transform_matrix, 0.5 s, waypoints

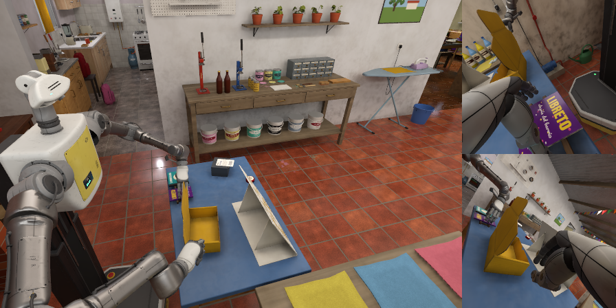R 517 -225 942, 25 42 -87, 46 74 49, 17, tips 17 38 133, 24 69 135, 6 74 135, -12 24 95. L 417 316 827, -14 -2 -99, -16 99 0, 104, tips 8 16 129, 25 -119 131, 7 -119 132, -11 -119 128. Base. Camera 570 -867 1821, 11 83 -54, 99 -13 0
right matrix: -0.853 0.456 0.254 0.517 0.522 0.741 0.423 -0.225 0.004 0.493 -0.870 0.942; gripper: 0.017; thumb: 0.017 0.038 0.133; index: 0.024 0.069 0.135; middle: 0.006 0.074 0.135; ring: -0.012 0.024 0.095
left matrix: -0.977 -0.156 -0.144 0.417 -0.154 0.988 -0.024 0.316 0.146 -0.001 -0.989 0.827; gripper: 0.104; thumb: 0.008 0.016 0.129; index: 0.025 -0.119 0.131; middle: 0.007 -0.119 0.132; ring: -0.011 -0.119 0.128
base: 0.000 0.000 0.000

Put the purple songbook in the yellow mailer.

right matrix: -0.853 0.456 0.254 0.517 0.522 0.741 0.423 -0.224 0.004 0.493 -0.870 0.942; thumb: 0.016 0.039 0.133; index: 0.024 0.068 0.135; ring: -0.012 0.024 0.096
left matrix: -0.977 -0.156 -0.143 0.417 -0.154 0.988 -0.022 0.316 0.145 0.000 -0.989 0.809; middle: 0.007 -0.118 0.131
